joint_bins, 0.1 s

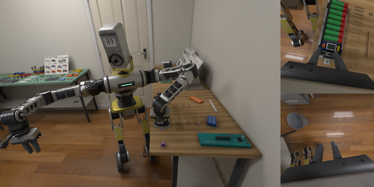R joints 63 88 -51 88 -91 102 10, 361 -539 92, 0 0 -100, -17 -99 0, 27. L joints 111 31 -118 106 -55 91 43, 320 156 53, -47 18 -86, 36 93 0, 43. Torso joints 310. Base. Camera 969 -100 612, -87 19 -46, 26 96 -9

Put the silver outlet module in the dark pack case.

128 128 128 128 128 128 128 62 128 128 128 129 128 128 129 76 128 128 128 128
